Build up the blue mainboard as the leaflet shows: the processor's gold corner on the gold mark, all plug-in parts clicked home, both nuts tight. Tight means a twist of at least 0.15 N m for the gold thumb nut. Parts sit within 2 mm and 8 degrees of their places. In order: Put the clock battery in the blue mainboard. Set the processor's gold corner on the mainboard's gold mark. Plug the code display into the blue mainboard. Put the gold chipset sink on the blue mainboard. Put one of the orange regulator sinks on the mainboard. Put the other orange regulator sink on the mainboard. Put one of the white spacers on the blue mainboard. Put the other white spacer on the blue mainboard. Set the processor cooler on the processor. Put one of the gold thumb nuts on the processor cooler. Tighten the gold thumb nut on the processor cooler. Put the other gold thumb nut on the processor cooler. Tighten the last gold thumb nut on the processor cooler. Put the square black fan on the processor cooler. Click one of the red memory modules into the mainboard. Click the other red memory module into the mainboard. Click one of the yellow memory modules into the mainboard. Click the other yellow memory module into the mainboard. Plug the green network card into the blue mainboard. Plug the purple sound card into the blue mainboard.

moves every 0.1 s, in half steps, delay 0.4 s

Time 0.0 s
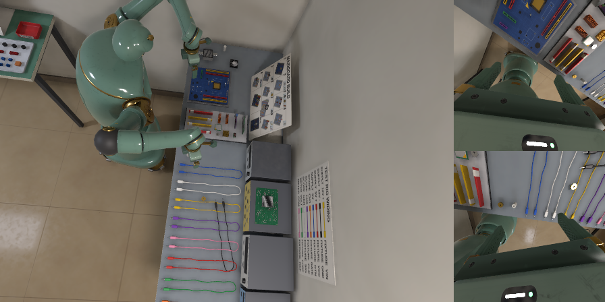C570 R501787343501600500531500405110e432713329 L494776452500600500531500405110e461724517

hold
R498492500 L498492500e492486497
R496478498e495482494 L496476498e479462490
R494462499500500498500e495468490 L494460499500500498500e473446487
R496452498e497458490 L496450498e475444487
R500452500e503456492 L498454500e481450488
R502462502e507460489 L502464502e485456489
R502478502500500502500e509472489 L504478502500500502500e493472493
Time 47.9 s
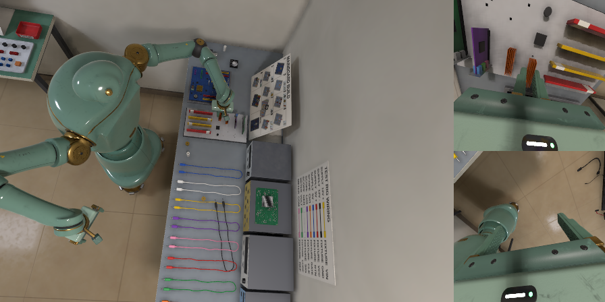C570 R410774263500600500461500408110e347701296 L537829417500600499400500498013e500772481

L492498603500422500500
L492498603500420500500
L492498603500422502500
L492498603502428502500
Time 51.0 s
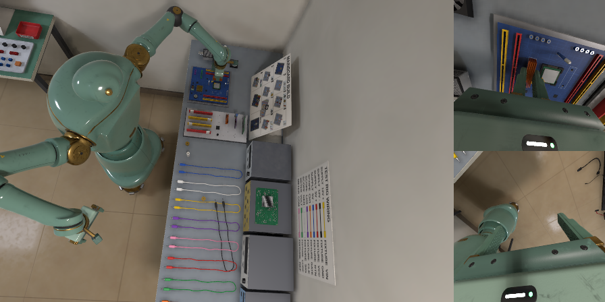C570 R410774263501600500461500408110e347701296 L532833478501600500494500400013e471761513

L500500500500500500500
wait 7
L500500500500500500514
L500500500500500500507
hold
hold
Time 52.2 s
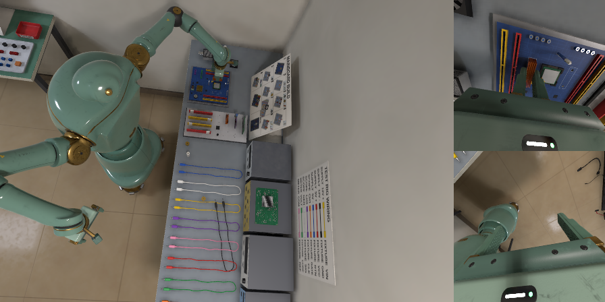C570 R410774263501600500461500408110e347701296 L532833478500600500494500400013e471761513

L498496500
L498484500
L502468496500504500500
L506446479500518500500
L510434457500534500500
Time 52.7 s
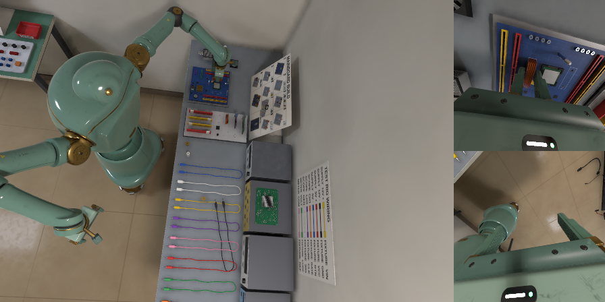C570 R410774263500600500461500408110e347701296 L532833478500600500494500400020e471761513

L517456426500552500500
L524482399500568502500
L527498389500578502500
L527500387500584500505
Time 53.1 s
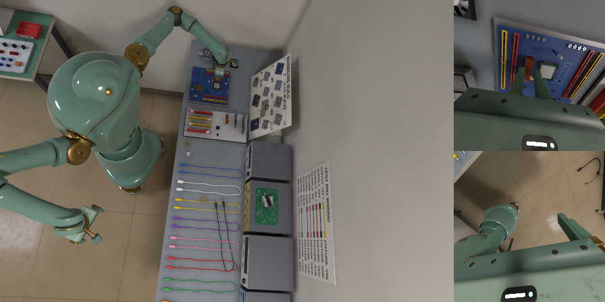C570 R410774263500600500461500408110e347701296 L533827476500600500489500401020e471761513

L525498391500584498500
L527498389500586500500
L527500389500582500500
L525502391500576500500e554514414
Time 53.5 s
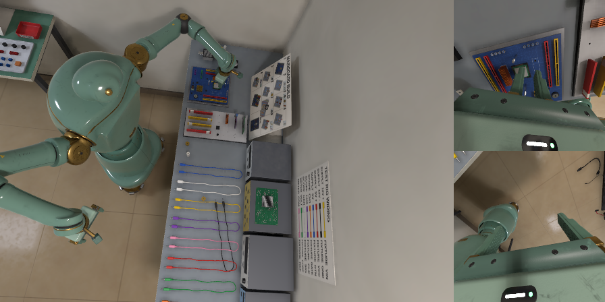C570 R410774263500600500461500408110e347701296 L537821456499600500444500417020e483764504

L524502399500564498500
L520508416500550498500
L511520449498530498503
L504528479498514498500
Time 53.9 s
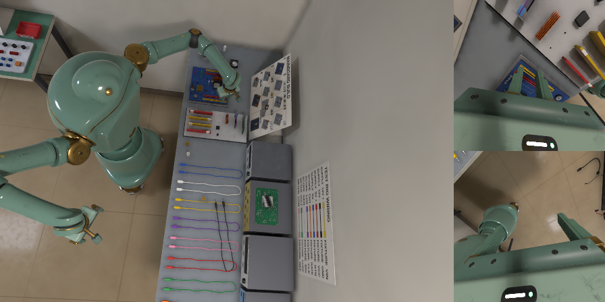C570 R410774263500600500461500408110e347701296 L543821432499600501406499466025e497770487

L502524496500504498496
L500516500
hold
hold
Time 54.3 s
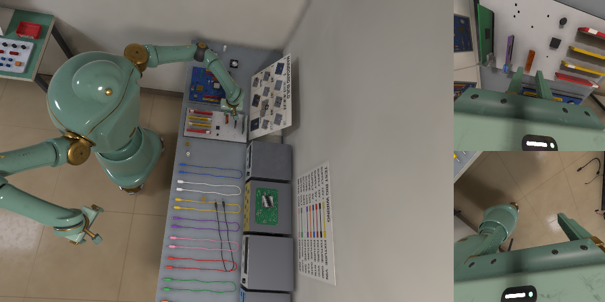C570 R410774263500600500461500408110e347701296 L547823415499600501400499504028e504773472

L500498502
hold
hold
hold
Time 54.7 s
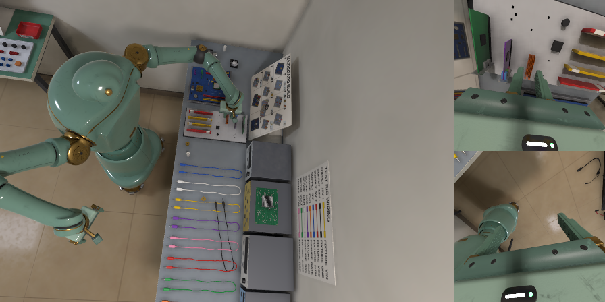C570 R410774263500600500461500408110e347701296 L547827414500600501400500506024e504775471

hold
L500504502
L500510502
L500520500
L498526500
L498528500
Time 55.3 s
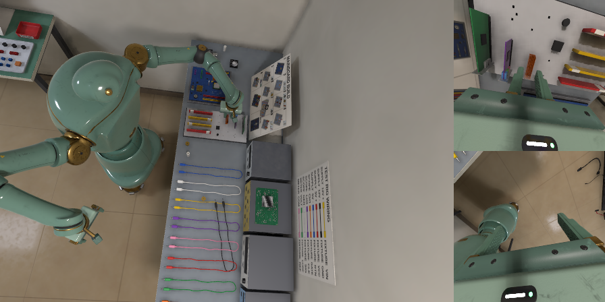C570 R410774263500600500461500408110e347701296 L547827414500600501400500506024e504775472

L500524500
L500518500
L498510500
L498504500
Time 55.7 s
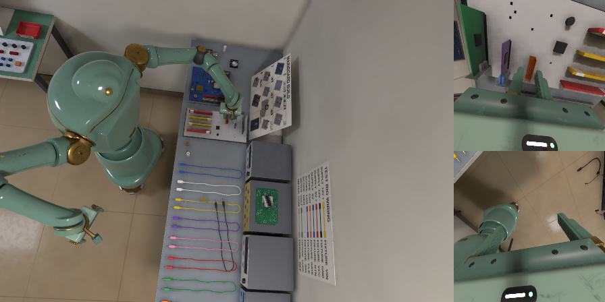C570 R410774263500600500461500408110e347701296 L547832414500600501400500505024e503777471

hold
hold
L500498500498500500485
hold
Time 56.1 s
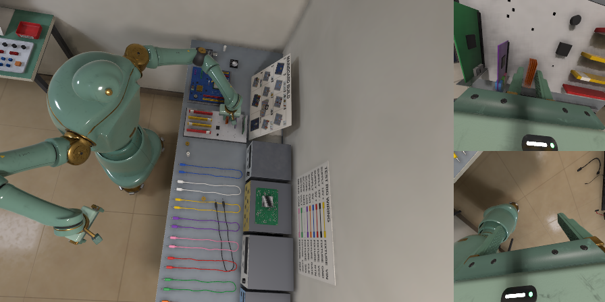C570 R410774263500600500461500408110e347701296 L547835414500600501400500506024e503779471

hold
hold
hold
L500500500500500500496
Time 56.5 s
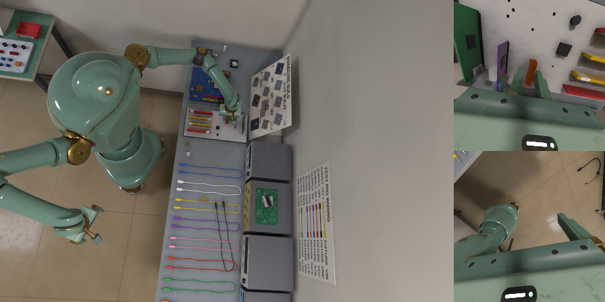C570 R410774263500600500461500408110e347701296 L547835414500600500400500505014e503779471

L500500500500500500504
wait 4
L500494500
L500486502
L500476502500498500500
L497468506500490500500
L489464527500468500500
L479460552500444500500
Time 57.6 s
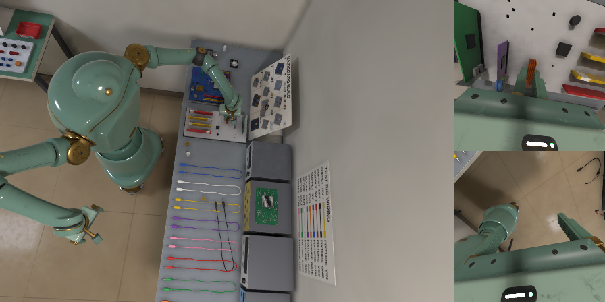C570 R410774263500600500461500408110e347701296 L547835414500600500400500505013e503779471

L473472567500428502500
L469488575500420502500
L469496575500416502500
L469498573500416502500
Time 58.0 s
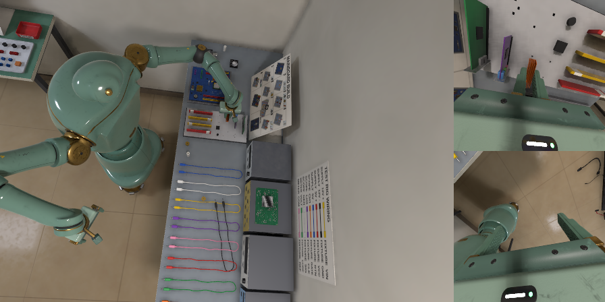C570 R410774263500600500461500408110e347701296 L546829417500600500400500494013e503775475

L469498575500414502500
L469498575500416500500
L469498575500422500500
L469500575500430502500
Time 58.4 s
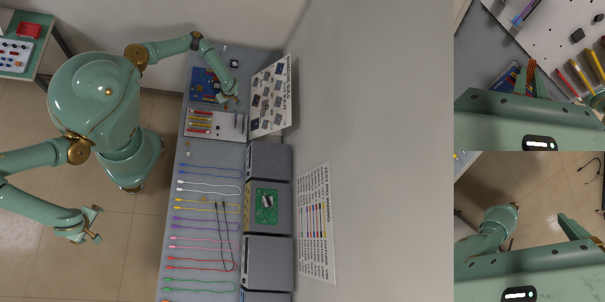C570 R410774263500600500461500408110e347701296 L541825432501600500419500441013e496770489

L477512555500450502500
L487524529500470500500
L495524513
L498516504
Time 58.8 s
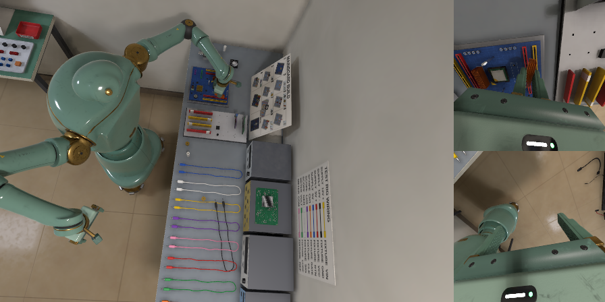C570 R410774263501600500461500408110e347701296 L534825448501600500469500405013e485766502

L500508500500500500500
hold
hold
hold
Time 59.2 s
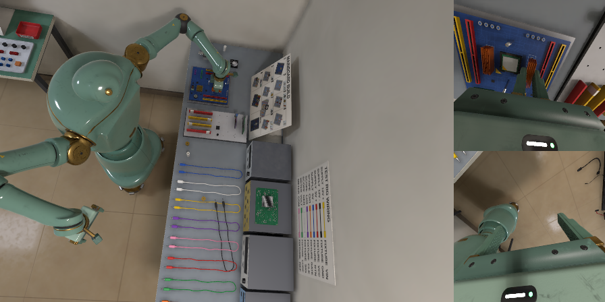C570 R410774263500600500461500408110e347701296 L531829456500600500494500400013e480764506

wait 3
L500502500
L498504500
L498504500
L500504500
L500506500
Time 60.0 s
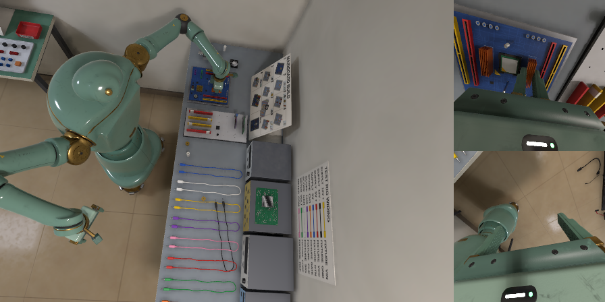C570 R410774263500600500461500408110e347701296 L531830456500600500494500400013e480765506

L500508500
L498508500
L498506500
L500506500
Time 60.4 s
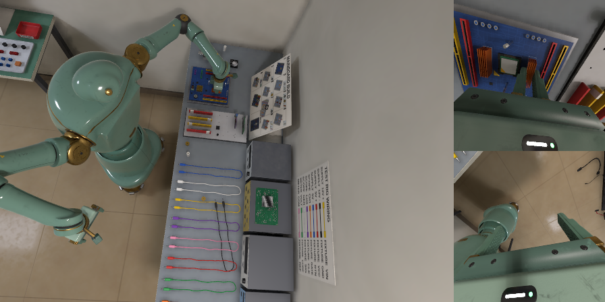C570 R410774263500600500461500408110e347701296 L531831456500600500494500400013e480765506

L500506500
hold
hold
hold
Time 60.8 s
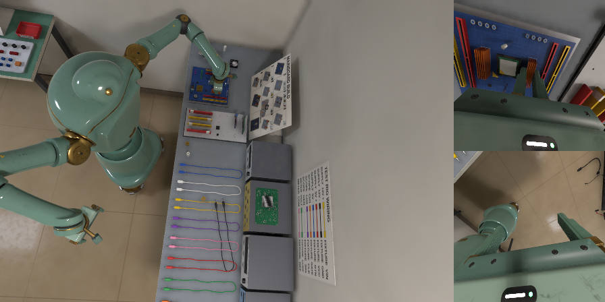C570 R410774263500600500461500408110e347701296 L531833456500600500494500400013e480765506

L500504500500500500515
L500504500500500500507
hold
hold
L498490500
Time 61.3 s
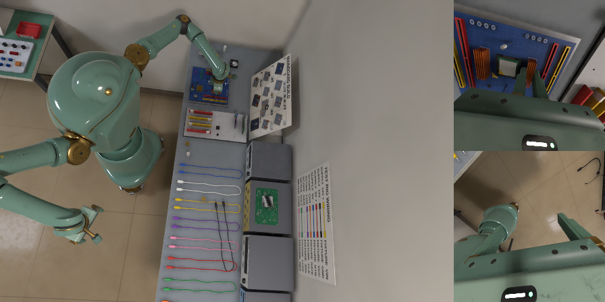C570 R410774263501600500461500408110e347701296 L531833456500600500494500400013e480766506

L498474500
L501454510500494498500
L505432528501486494500
L510438557501476490500
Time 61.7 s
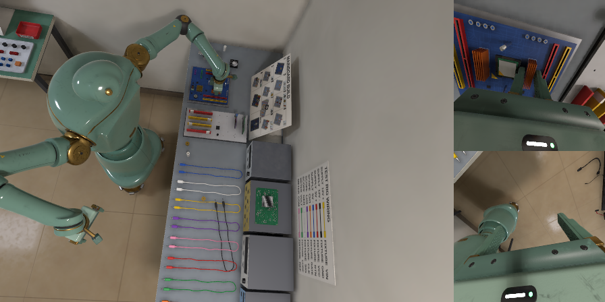C570 R410774263500600500461500408110e347701296 L531834456500600500494500400020e480766506

L515466587501468486500
L517490611502460482504
L518498617504456481500
L518498617506454479500
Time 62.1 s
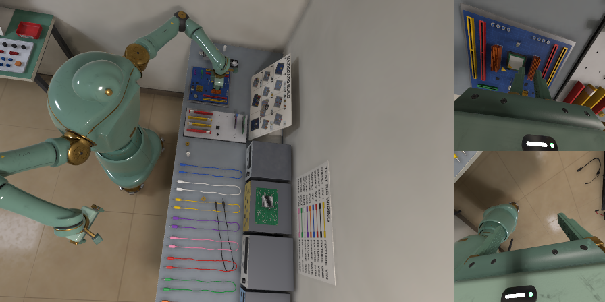C570 R410774263500600500461500408110e347701296 L532823460504600501501501400020e478763508

L518498617508452479500
L518498619510452481504e461492516
L516498621512452481500
L516498621514454482503
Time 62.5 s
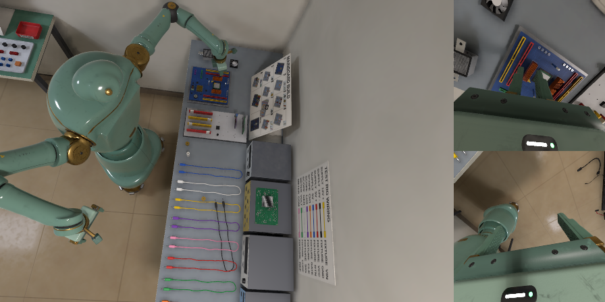C570 R410774263501600500461500408110e347701296 L536820483516599506532500405024e466758515

L514498621515456484500
L514500613513460487500
L513506603513466489500
L510516575511476493500
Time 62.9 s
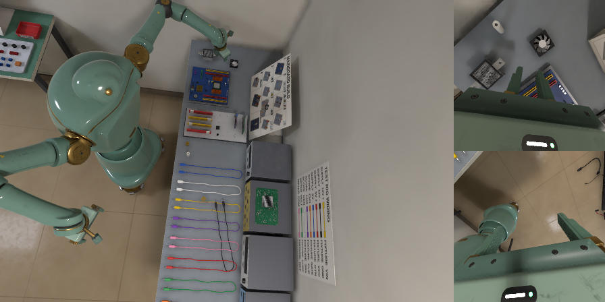C570 R410774263501600500461500408110e347701296 L539820509525595520563500422031e458755519

L504526538506488497500
L501528514
L500520502502498498500
L500512498
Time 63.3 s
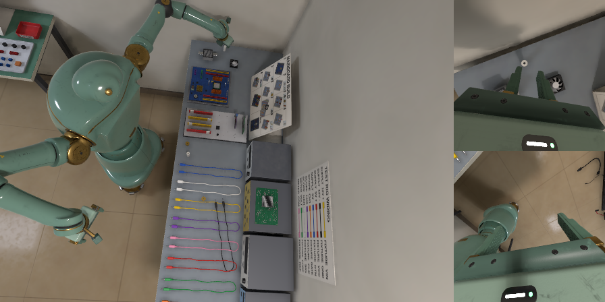C570 R410774263501600500461500408110e347701296 L542821532525590536582500442031e457755519

hold
hold
hold
hold
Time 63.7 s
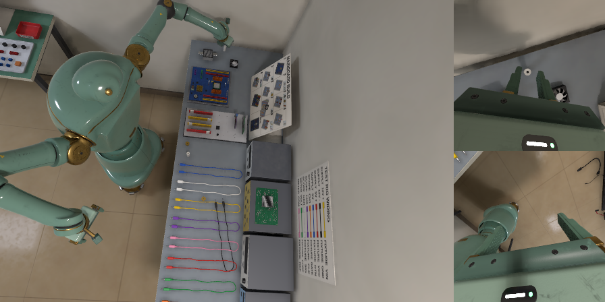C570 R410774263501600500461500408110e347701296 L542826536525589539584500446031e459756518

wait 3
L498504502
L498510504
L498520504
L498528504
L498530502
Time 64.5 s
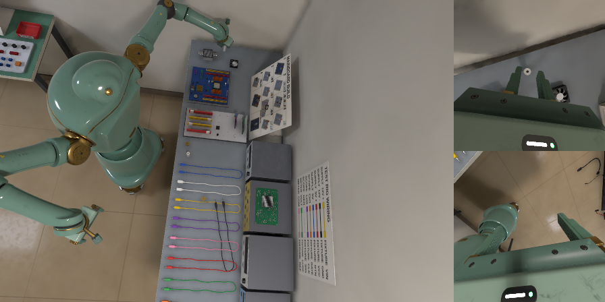C570 R410774263500600500461500408110e347701296 L543826535525589539584500446031e460756518

L498528500
L498520500
L500512500
hold
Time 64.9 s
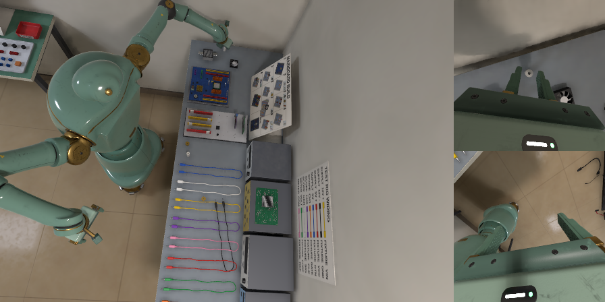C570 R410774263500600500461500408110e347701296 L542831536525589539584500446031e460757518

hold
L498498500500500500479
hold
hold
